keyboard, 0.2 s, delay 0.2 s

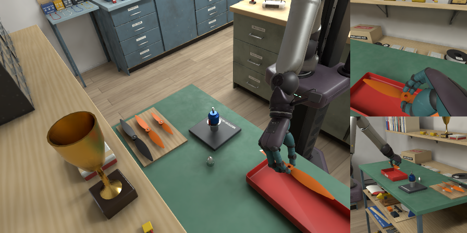R 231 601 405, 32 84 -44, -82 1 -58, 17, tips 15 30 124, 24 62 125, 6 62 125, -10 43 56, -22 42 51. Camera 711, -10 67 74, 99 15 0

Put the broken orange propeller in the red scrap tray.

> d7 f5 s10 x15
